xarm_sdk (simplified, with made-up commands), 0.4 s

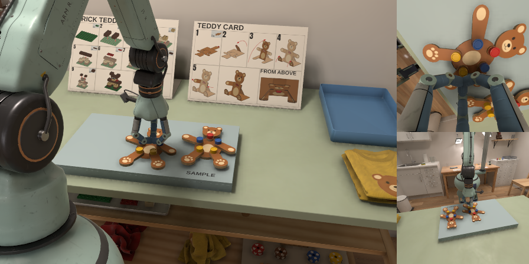R 399 -120 78, 0 1 -100, 57 -82 -1, 0, tips 0 -6 132, 5 2 133, -5 2 132. Base. Camera -500 -330 657, 86 8 -51, 10 -99 1
arm.set_servo_cartesian([399.1, -119.7, 77.7, -179.6, -0.1, 34.7])
arm.set_gripper_position(0)
arm.move_thumb(0.0, -6.2, 132.0)
arm.move_index(5.2, 2.3, 132.5)
arm.move_middle(-5.0, 2.5, 132.3)
base.move(0.0, 0.0, 0.0)

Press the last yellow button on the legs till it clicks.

arm.set_servo_cartesian([393.8, -118.2, 104.8, -179.6, -0.1, 34.7])
arm.set_gripper_position(245)
arm.move_thumb(0.0, -49.6, 148.6)
arm.move_index(37.3, 22.0, 148.8)
arm.move_middle(-37.0, 22.1, 148.6)
base.move(0.1, -0.1, 0.0)
